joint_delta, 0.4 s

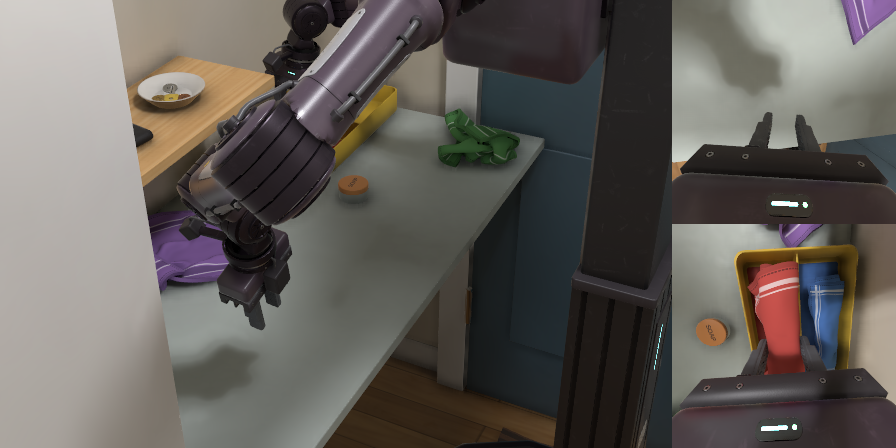R joints 25 11 0 59 -53 -68 -42, 572 -237 118, 13 12 -98, 99 0 13, 44. L joints 20 69 -64 108 -43 -19 107, 325 251 113, 8 -26 -96, -3 -97 26, 33. Torso joints 887. Base. Camera -323 1167 995, 42 -72 -55, -88 -48 -3

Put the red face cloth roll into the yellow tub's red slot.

R517503490476515511489498 B500500500
